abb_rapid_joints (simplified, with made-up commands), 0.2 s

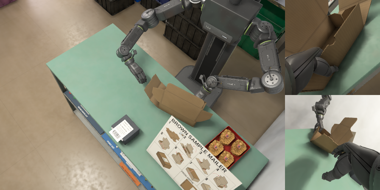R joints 53 41 -53 58 124 -71 -87, 580 -211 874, 7 42 -91, 15 89 42, 60, tips 12 3 105, 17 77 106, 4 75 105, -10 75 102, -23 75 91. L joints 86 43 -122 116 29 -53 91, 469 127 814, -4 -1 -100, -98 21 4, 0, tips 16 -34 104, 18 -45 105, 4 -40 104, -9 -36 100, -23 -40 91. Torso joints 715. Base. Camera 1208 255 2084, -39 -28 -88, -64 77 4
T_ROB_R: MoveAbsJ [52.8,40.9,-53.3,57.6,124.1,-70.6,-86.6], v10, fine, tool0;
T_ROB_R: g_MoveTo 60.0;
T_ROB_R: Set_thumb [12.5,3.4,104.8];
T_ROB_R: Set_index [17.2,77.3,105.5];
T_ROB_R: Set_middle [3.8,74.7,105.1];
T_ROB_R: Set_ring [-10.4,75.0,101.9];
T_ROB_R: Set_little [-23.0,75.4,91.2];
T_ROB_L: MoveAbsJ [86.4,42.8,-122.1,116.4,29.3,-53.2,90.9], v10, fine, tool0;
T_ROB_L: g_MoveTo 0.0;
T_ROB_L: Set_thumb [15.5,-34.5,103.8];
T_ROB_L: Set_index [17.8,-44.6,104.6];
T_ROB_L: Set_middle [4.1,-40.4,104.2];
T_ROB_L: Set_ring [-9.1,-36.1,100.5];
T_ROB_L: Set_little [-23.2,-40.0,91.3];
Set_torso [715.1];
Set_base [0.0,0.0,0.0];

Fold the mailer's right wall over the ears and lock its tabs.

T_ROB_R: MoveAbsJ [51.4,38.0,-56.6,56.2,123.9,-67.0,-89.2], v200, fine, tool0;
T_ROB_R: g_MoveTo 51.1;
T_ROB_R: Set_thumb [12.5,6.7,104.4];
T_ROB_R: Set_index [17.2,70.1,105.1];
T_ROB_R: Set_middle [3.8,69.6,105.1];
T_ROB_R: Set_ring [-10.4,70.0,101.9];
T_ROB_R: Set_little [-23.0,71.1,91.7];
T_ROB_L: MoveAbsJ [85.4,42.2,-122.3,115.4,29.1,-52.8,91.1], v20, fine, tool0;
T_ROB_L: g_MoveTo 0.4;
T_ROB_L: Set_thumb [19.5,-74.6,74.7];
T_ROB_L: Set_index [15.5,-21.0,91.0];
T_ROB_L: Set_middle [4.2,-29.2,97.5];
T_ROB_L: Set_ring [-8.8,-33.7,99.2];
T_ROB_L: Set_little [-23.3,-40.0,91.3];
Set_torso [714.0];
Set_base [0.2,-0.2,0.0];
